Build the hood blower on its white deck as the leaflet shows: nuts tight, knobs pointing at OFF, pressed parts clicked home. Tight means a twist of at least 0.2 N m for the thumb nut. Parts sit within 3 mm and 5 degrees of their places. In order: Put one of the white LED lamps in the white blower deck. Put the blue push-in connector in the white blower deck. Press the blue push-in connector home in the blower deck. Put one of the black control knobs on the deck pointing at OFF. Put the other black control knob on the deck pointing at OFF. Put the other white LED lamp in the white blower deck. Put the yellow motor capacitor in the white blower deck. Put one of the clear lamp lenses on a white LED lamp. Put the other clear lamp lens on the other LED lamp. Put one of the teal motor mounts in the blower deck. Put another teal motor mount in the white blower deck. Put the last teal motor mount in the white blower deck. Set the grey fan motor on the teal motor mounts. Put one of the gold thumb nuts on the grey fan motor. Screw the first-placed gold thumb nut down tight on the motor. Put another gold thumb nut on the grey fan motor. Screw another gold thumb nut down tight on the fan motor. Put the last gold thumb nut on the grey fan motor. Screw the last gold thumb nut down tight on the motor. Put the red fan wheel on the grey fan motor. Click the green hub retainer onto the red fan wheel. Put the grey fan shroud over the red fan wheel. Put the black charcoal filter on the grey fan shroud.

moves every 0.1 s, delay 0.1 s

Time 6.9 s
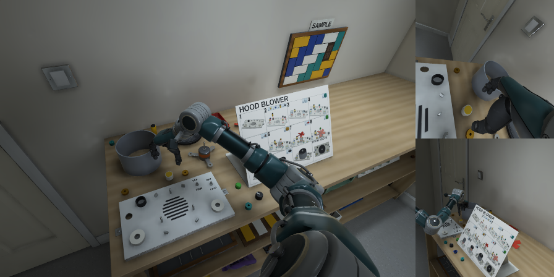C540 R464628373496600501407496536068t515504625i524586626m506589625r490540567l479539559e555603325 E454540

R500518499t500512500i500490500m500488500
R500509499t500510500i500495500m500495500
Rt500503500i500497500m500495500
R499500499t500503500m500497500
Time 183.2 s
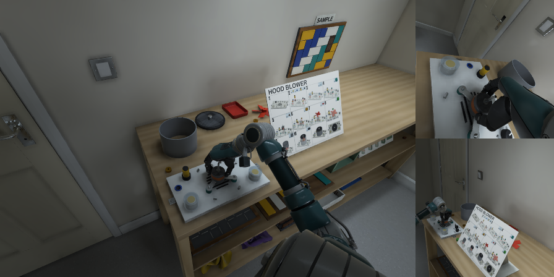C540 R510639369496600499406497533040t515520624i524576625m506575625r490542556l478542551e569620298 E454540

hold
R500502499
R500501499t503526493i498485497m500488497r500501500
Rt501509498i499495499m500496499
Rt500499500i500501500m500501500r500499500
R500501498t500499500i500501500m500501500r500499500
Rt500499500i500502500m500502500
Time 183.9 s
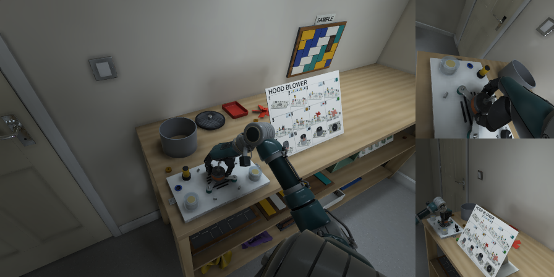C540 R510639369496600498405497532043t515519624i524577625m506576625r490542556l478542551e569620298 E454540

Rt500499500i500502500m500502500
Rt500497500i500504500m500504500
Rt500497500i500503500m500503500
Rt500496500i500501500m500501500r500499502l500499501
R500499499t500498500i500497500m500499500r500498503l501498505
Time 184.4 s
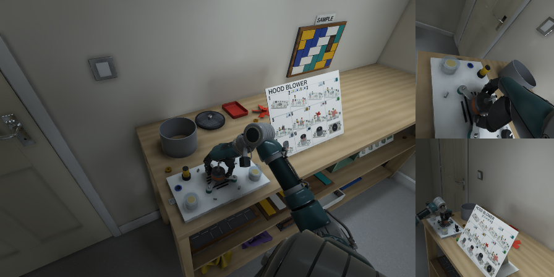C540 R510639369496600498405497532049t515516624i524581625m506580625r490542556l478542551e569620297 E454540

Ri499497500r500499506l500499503
Rt500501500l501498504
Rr500500503l501498503
R500496499r500500502
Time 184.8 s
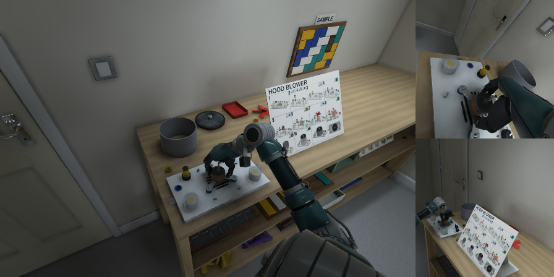C540 R510639369496600498405497532051t515514624i524580625m506579625r490540562l478540555e569620297 E454540

R500482498r500500502l500500502
R500465498r500500502e500492513
R500452498r500500502
R500446499t500503500i500497500m500498500r500500502l500500502
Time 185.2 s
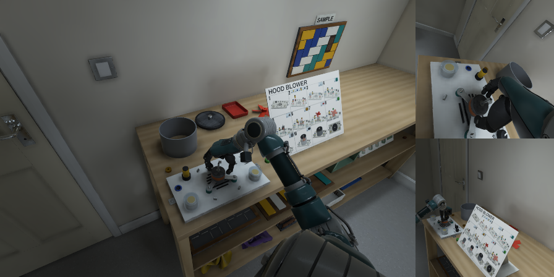C540 R510632369496600498405497532050t515514624i523579625m506579625r490540564l479539558e569619300 E454540

R500444498t500505500i500495500m500495500
R501444498i500495500
R501445498t500504500i500495500m500495500e509468525
R500448498t500504500i500495500m500495500e514462523
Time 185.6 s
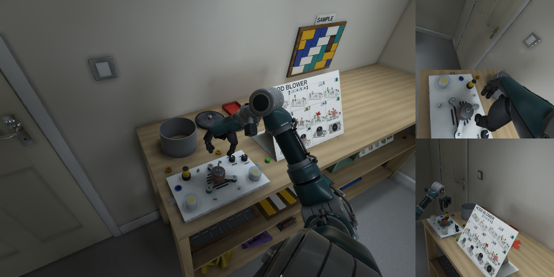C540 R510609369496600499405497532042t515518624i523575625m506575625r490540566l479539560e571609310 E454540

R500455498i500497500e511466519
R500463498m500499500
R499472498t501512498i500494499m500495499r500500498l500501498
R499480498t500501500i500499500m500499500r499500500l501500500
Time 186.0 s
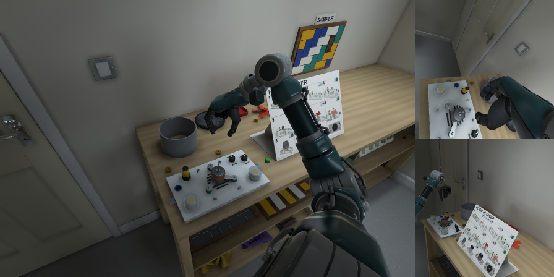C540 R510589369496600498405497532034t515522624i523571625m506571625r490540566l479539560e575595319 E454540

R500489498t500511498i500494499m500494499r500500498l500500499
Rt499495501i500503501m500502501r500500501l500500501
hold
hold
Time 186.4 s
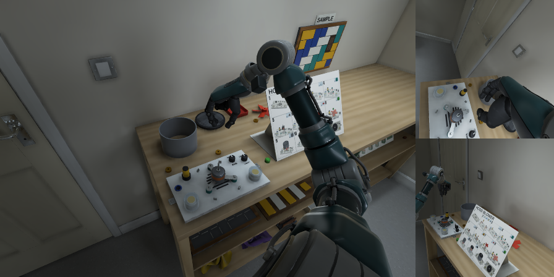C540 R510584369496600498405497532022t516530623i524566625m506567625r490540565l479539559e575591321 E454540

hold
Rm500501500 B499498505
B497494515
B494488526
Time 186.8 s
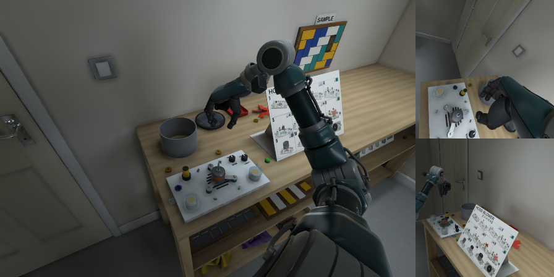C540 R510584369496600498405497532032t515523624i523570626m506570625r490540566l478539560e575592321 E454540

B492483536
B490479545
B489476554
B487473562
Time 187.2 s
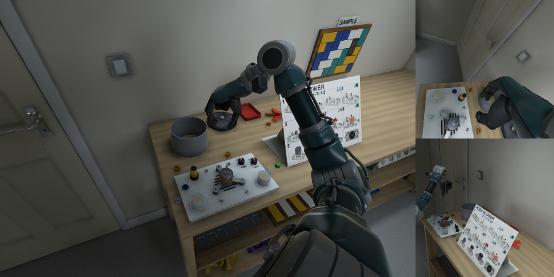C540 R510584369496600498405497532032t515523624i523570626m506571625r490540566l478539560e575592321 E454540

B486470569
B485467574
B485465577
B484464580
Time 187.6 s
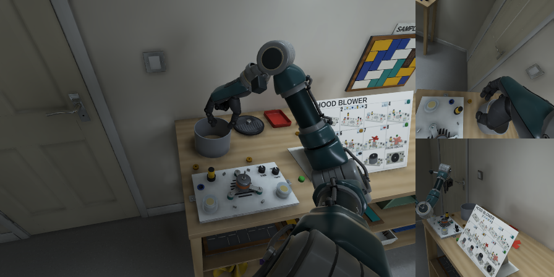C540 R510584369496600498405497532032t515523624i523570626m506571625r490540566l478539560e574592324 E454540

B484463581
B484463581
B485464579
B485466577
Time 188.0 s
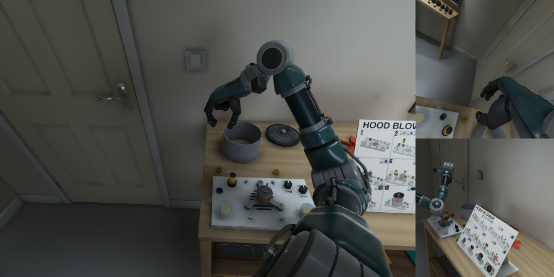C540 R510584369496600498405497532032t515523624i523570626m506571625r490540566l478539560e575592321 E454540

B486468572
B487471566
B488474559
B489478551
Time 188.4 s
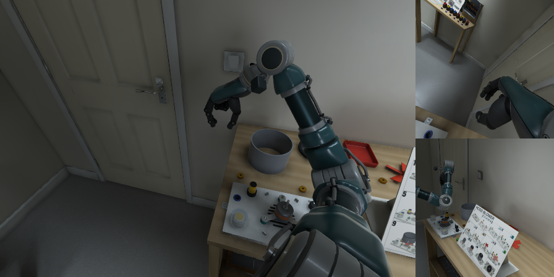C540 R510584369496600498405497532032t515523624i523570626m506571625r490540566l478539560e575591321 E454540

B491481542
B493486532
B495491521
B498496511
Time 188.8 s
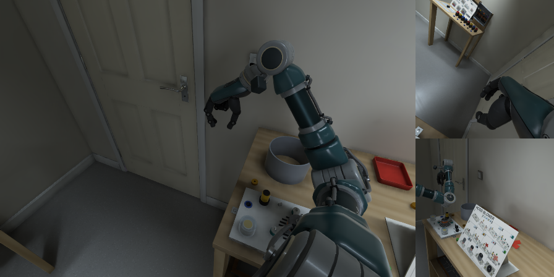C540 R509584369496600498405497532032t515523624i523570626m506571625r490540566l478539560e575591321 E454540

hold
hold
hold
hold
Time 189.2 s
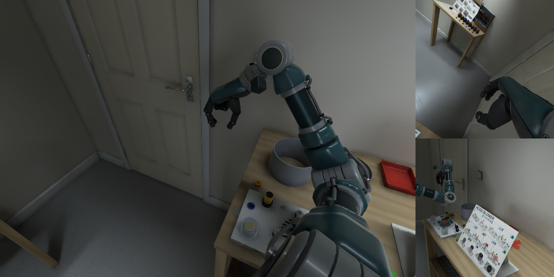C540 R510584369496600498405497532032t515523624i523570626m506571625r490540566l478539560e575591321 E454540

E497500
E479502
E449504
E415507
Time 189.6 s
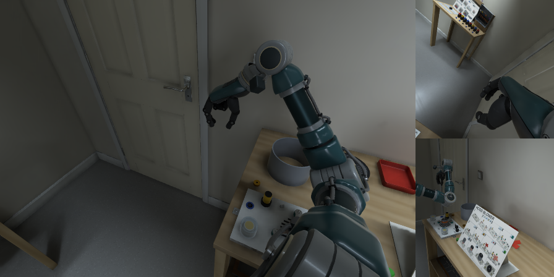C540 R507584369496600498405497530032t515523624i523570626m506571625r490540566l478539560e573592322 E453540

E392508
E387509
E402507
E435505
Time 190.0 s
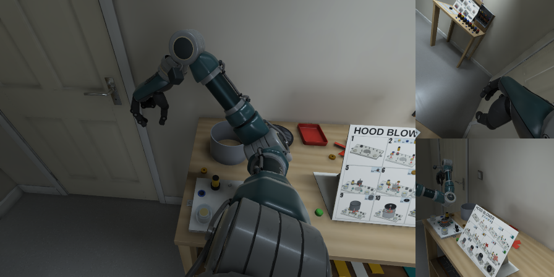C542 R453583361497600497400497491032t515523624i523570626m506571625r490540566l478539560e532591343 E430542

hold
hold
hold
hold
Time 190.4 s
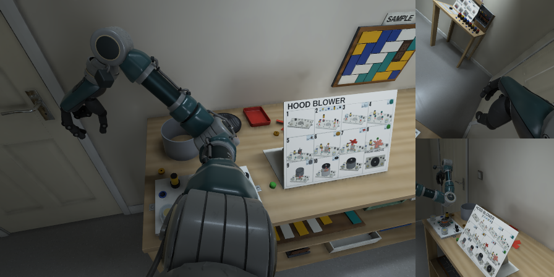C543 R425583347498600496405497469032t515523624i523570626m506571625r490540566l478539560e506591347 E417543

hold
hold
R514504504500507500500e509510495
R527508511500515500500e523516491
R534511513500518500500e532515489
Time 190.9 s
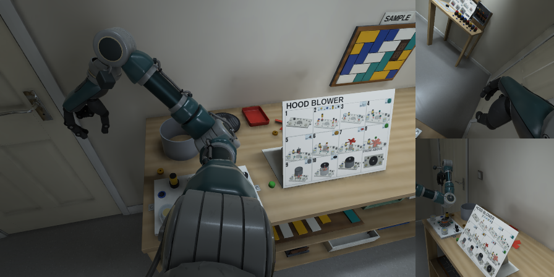C543 R428584348498600496403497476032t515523624i523570626m506571625r490540566l478539560e507592347 E417543

R533510513501518500500e530513488
R531510513501519499500e529511488
R529510512500519499500e528509487
R528510512500519499500e529506487
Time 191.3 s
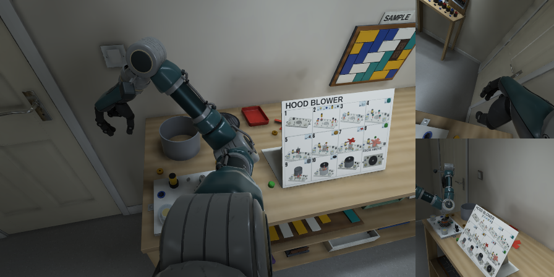C543 R441589355497600497400497503032t515523624i523570626m506571625r490540566l478539560e519598342 E417543

R528509512500519499500e526507487
R528509512500518499500e520510486
R527509511500518499500e516512485
R526509511500519499500e522504486
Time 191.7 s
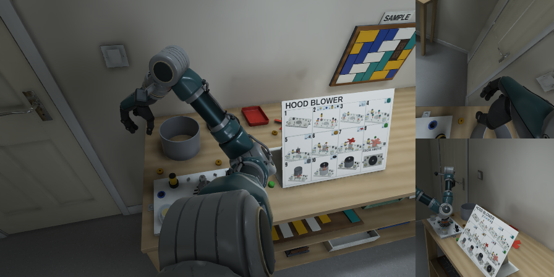C543 R453593361497600498405498530032t515523624i523570626m506571625r490540566l478539560e530602336 E417543

R526509511501519499500e524502486
R526508511501518499500e519505486
R525508511500518500500
R524508511500519500500
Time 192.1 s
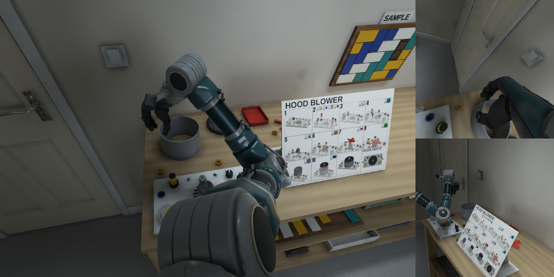C543 R464597366498600499417499555032t515523624i523570626m506571625r490540566l478539560e538605330 E417543

R524509510500519499500
R524509510500519499500
R524508510500519499500
R524508510500518499500
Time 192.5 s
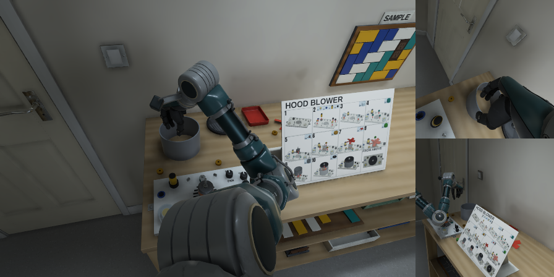C543 R474600371498600499433499574032t515523624i523570626m506571625r490540566l478539560e543608324 E417543

R523508510500518499500
R523508511499519500500
R523508511500519500500
R523508510500519499500
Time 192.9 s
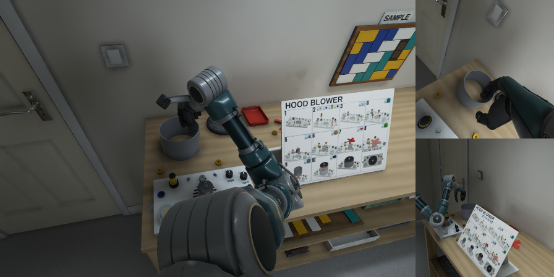C543 R485604376498600499459500591032t515523624i523570626m506571625r490540566l478539560e545611319 E417543

R522507509500519499500
R522508510500519500500
R523508510500518500500e505500494
R523508510499518499500
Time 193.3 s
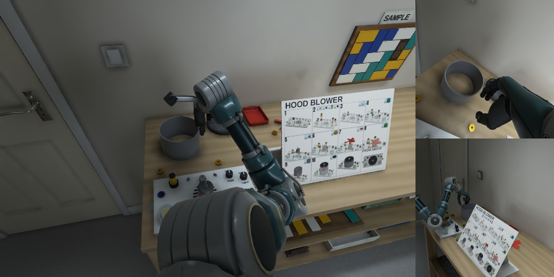C543 R495608381498600499486501599032t515523624i523570626m506571625r490540566l478539560e547612316 E417543

R523508510499519499500
R522508510500519500500
R522507510500519500500
R522507510500519500500
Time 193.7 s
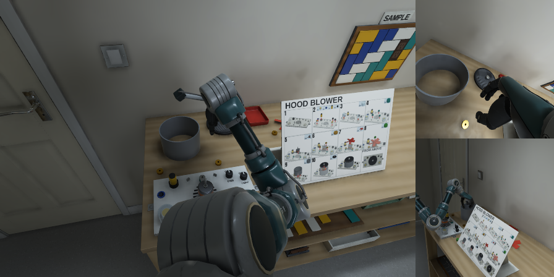C543 R505612386498600498513502599032t515523624i523570626m506571625r490540566l478539560e548613314 E417543

R522507511500519500500
R523508510500518499500
R523508510499518499500
R523508510499519500500
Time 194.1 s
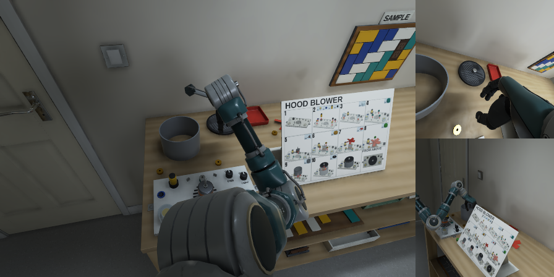C543 R515615391498600498540502592032t515523624i523570626m506571625r490540566l478539560e547614314 E417543

R523507511500519500500e499497505
R523508510500519500500e499497505
R523508510500519500500e497497506
R523508510500519500500
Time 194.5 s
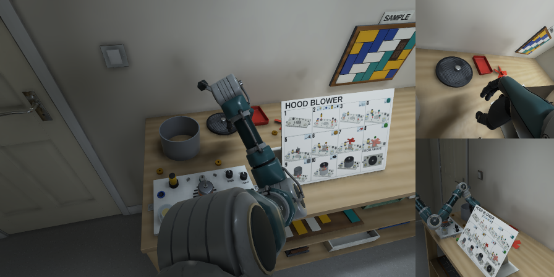C543 R525619396497600498564504577032t515523624i523570626m506571625r490540566l478539560e546613315 E417543

R523508511500518500500
R524508511500518500500
R524508511500519500500
R524508511499519500500
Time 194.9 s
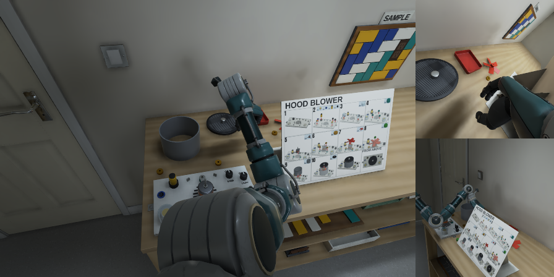C543 R536622401496600499582504557032t515523624i523570626m506571625r490540566l478539560e544612318 E417543

R524508511499519500500
R525509511500519500500
R526509512500519500500
R526509512500518500500e496488515
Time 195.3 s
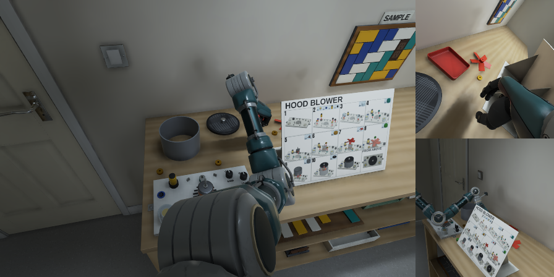C543 R547626406495600499595505531032t515523624i523570626m506571625r490540566l478539560e541610323 E417543

R526509512500518500500
R527509512500519500500
R528509513500519500500
R529509513500519500500
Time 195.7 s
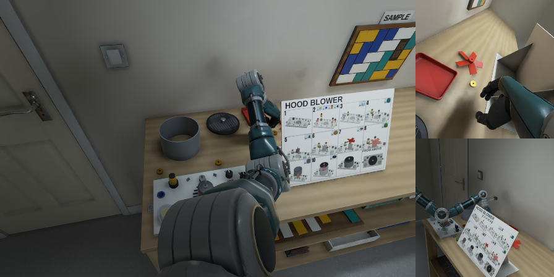C543 R559631412494600500600506504032t515523624i523570626m506571625r490540566l478539560e539605329 E417543

R529509513500518499500
R527509512501517499500
R525508512501515500500
R520506510501511500500
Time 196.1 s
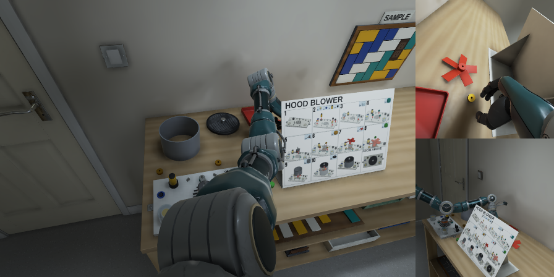C543 R571635418494600501597506478032t515523624i523570626m506571625r490540566l478539560e536594338 E417543

R512504506500508499500
hold
hold
hold
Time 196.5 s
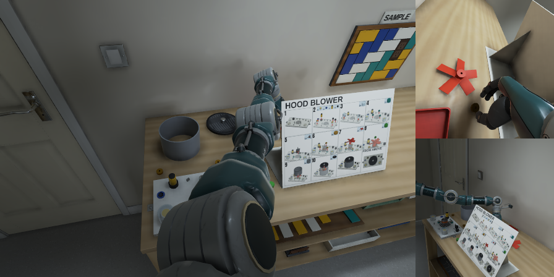C543 R576637421494600502595506468032t515523624i523570626m506571625r490540566l478539560e531577347 E417543

hold
R498499495
hold
R498503495500499500500
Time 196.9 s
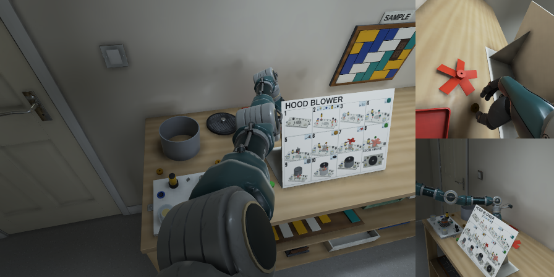C543 R576637421494600502595506468032t515523624i523570626m506571625r490540566l478539560e531577347 E417543

R497511494501496500500
R495517493501494500500
R496519493
R497514496500498500500
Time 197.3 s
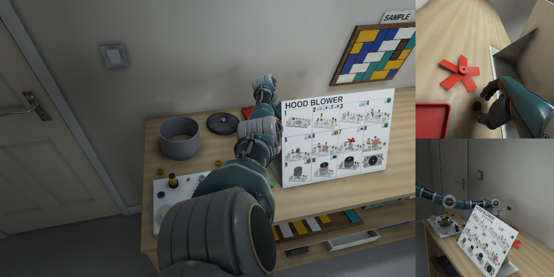C543 R576643420494600502596506474032t515523624i523570626m506571625r490540566l478539560e532585344 E417543

R498510497
R498505497
hold
R498499496
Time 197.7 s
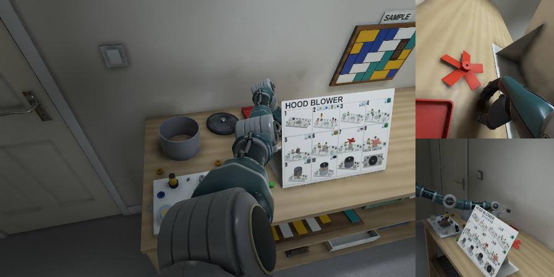C543 R576647420494600502597506475032t515523624i523570626m506571625r490540566l478539560e531584345 E417543

Rt500502500i500496500m500497500
Rt500508500i500491500m500492500
Rt500511500i500493500m500489500
Rt500507500i500493500m500494500
Rt500500499i500497499m500499499
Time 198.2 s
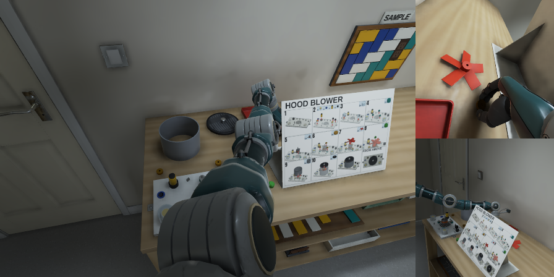C543 R576647420494600502597506475020t515529625i524564626m506564626r490540566l478539560e531584345 E417543

Rt501505498i499494498m500498498r500500499l501500499
Rt502511497i499493498m500496498r500500497l501500497
Rt502511497i499494498
Rr500500497l501500497
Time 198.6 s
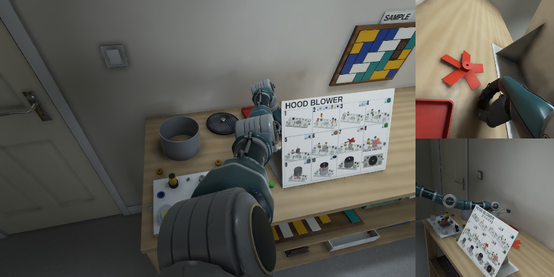C543 R576647420494600502597506475018t515529624i524562626m506561625r490540565l479539559e531584345 E417543

Ri499493498r500500497l500500498
Rm500496499r500500497l500500498
Rr500500497l500500498
hold
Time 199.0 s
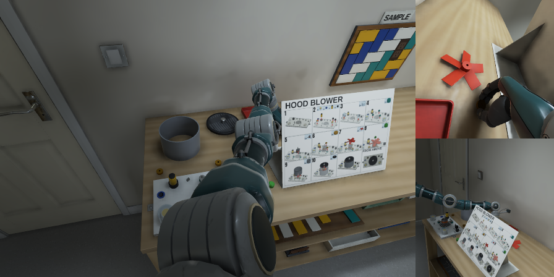C543 R576647420494600502597506475017t515530624i524562626m506561625r490540561l479539555e531584345 E417543

Rt501510498r500501497l500501498
Rt501511497l500501498
R497492496500498500500i498493498m499496498l500501498
R494481496500495500500t502512497r500501498l500501498
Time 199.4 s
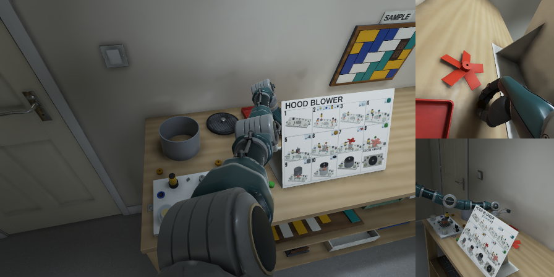C543 R576647420494600502597506475017t515530624i524562626m507561625r490541558l479540553e531584345 E417543

R489475495501490500500i498492498
R482478495501486500500t502513497m500496498r499501499l500501499
R477484496500483500500t502514496i499491497m500495498r499502499
R474488498500482500500
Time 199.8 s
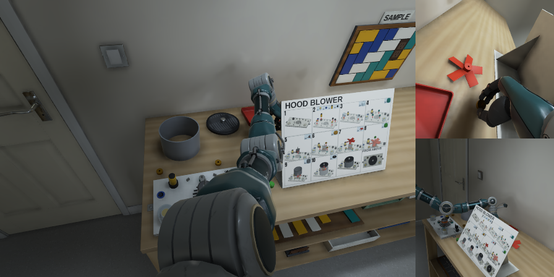C543 R570638420494600501599506491016t515530624i524562626m506561625r490541556l478542551e535595338 E417543

R474491498500482500500
R475493498500482500500
R476493497500481500500
R476493497500481500500
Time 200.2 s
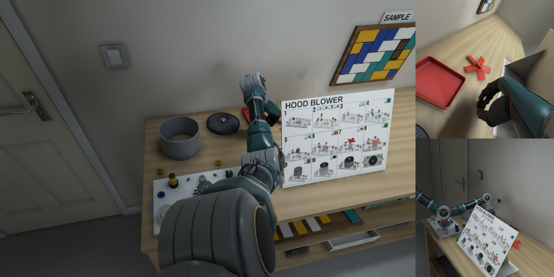C543 R560635419494600499598506518016t515530624i524562626m506560624r490543556l478542551e536602333 E417543

R477494496500482500500
R477494496500482501500e505506492
R478494495500482501500e506505491
R479494493500482500500
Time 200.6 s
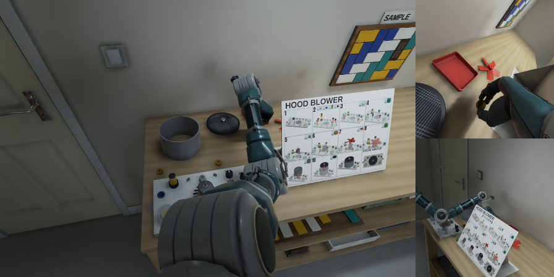C543 R550632418494600498590506544016t515530624i524562626m506560624r490543556l478542551e538607328 E417543

R479495492500482500500
R479496491500482500500
R480496491501482500500
R481496490501482500500
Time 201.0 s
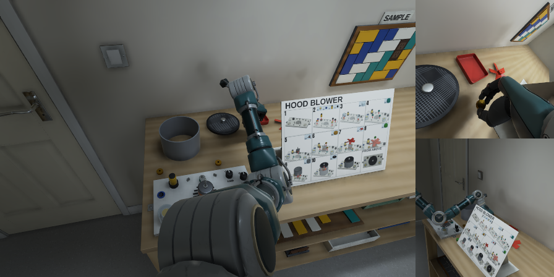C543 R541631415495600496575506566016t515530624i524562626m506560624r490543556l478542551e540610323 E417543

R481496489500482500500
R481496489500482500500
R481497489500482500500
R482497488500481500500
